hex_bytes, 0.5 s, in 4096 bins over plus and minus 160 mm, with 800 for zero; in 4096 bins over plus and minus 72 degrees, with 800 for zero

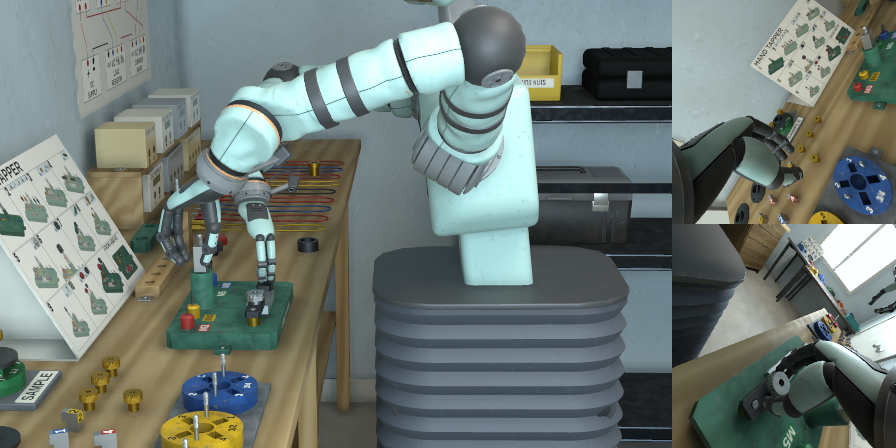R -127 550 1776, -1 100 2, 16 2 -99, 33, tips 13 17 105, 20 63 105, 5 62 106. L -187 400 1361, 0 100 0, 92 0 -39, 19, tips 13 -23 105, 20 -55 105, 5 -55 105. Base. Camera 617, 0 26 97, 100 1 0

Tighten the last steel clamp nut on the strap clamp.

7FF8117FF7FC7F819695F8008008008008008008008008008007FE800800800800C2A800800800800800800800800800800800800
